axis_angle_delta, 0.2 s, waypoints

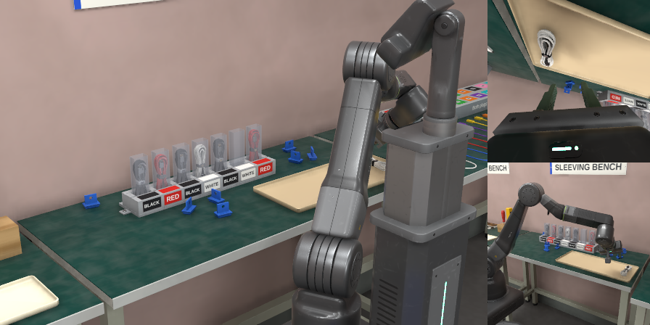R 437 -544 90, 72 -1 -69, -24 93 -27, 48. Base. Camera -789 907 739, 73 -59 -35, -63 -77 -1

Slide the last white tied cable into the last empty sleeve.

position: -2.1 -4.0 -1.3; rotation: 0.70 -0.19 -0.69 15.3
base: 0.0 0.0 0.0
